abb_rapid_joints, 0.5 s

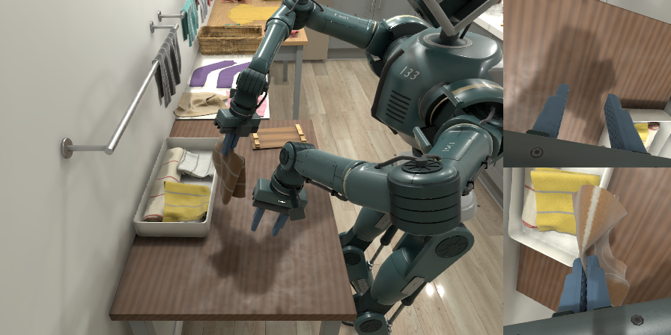R joints 110 12 -117 88 -89 61 -43, 536 -15 226, 33 2 -94, -82 -49 -30, 3. L joints 109 54 -124 123 -110 62 -17, 438 226 174, 32 1 -95, 95 -1 32, 41. Torso joints 454. Base. Camera 459 842 819, 1 -80 -61, -100 0 -2
T_ROB_R: MoveAbsJ [109.6,11.5,-117.4,88.0,-88.6,61.4,-43.2], vmax, fine, tool0;
T_ROB_R: g_MoveTo 3.1;
T_ROB_L: MoveAbsJ [109.1,53.8,-124.5,122.7,-109.8,62.3,-16.6], vmax, fine, tool0;
T_ROB_L: g_MoveTo 40.7;
Set_torso [454.4];
Set_base [0.0,0.0,0.0];

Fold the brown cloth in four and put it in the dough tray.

T_ROB_R: MoveAbsJ [108.9,10.0,-121.1,83.2,-98.1,55.4,-22.3], vmax, fine, tool0;
T_ROB_R: g_MoveTo 0.0;
T_ROB_L: MoveAbsJ [108.9,53.7,-124.6,122.6,-110.1,62.1,-16.5], vmax, fine, tool0;
Set_torso [456.2];
